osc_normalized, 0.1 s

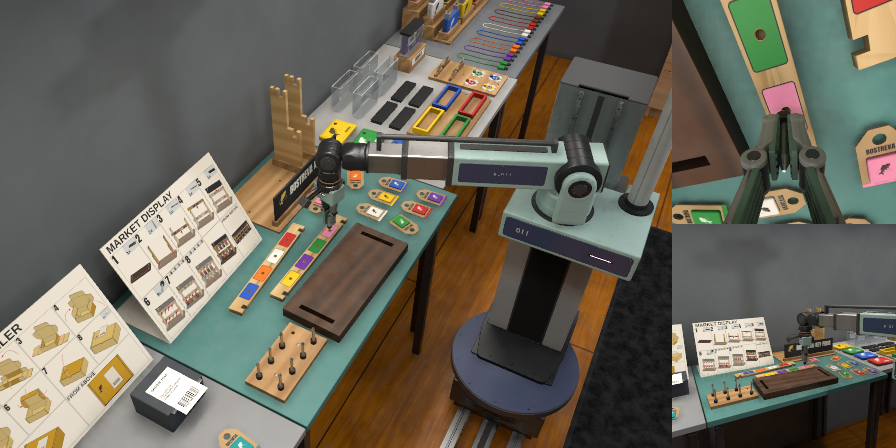R 285 -579 862, 1 0 -100, -25 -97 0, 6. Base. Camera 1497 107 2148, -64 -35 -68, -48 87 0

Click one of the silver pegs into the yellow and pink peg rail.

[0.000, 0.000, 0.000, 0.000, 0.000, 0.000, 1.00, 0.000, 0.000, 0.000]
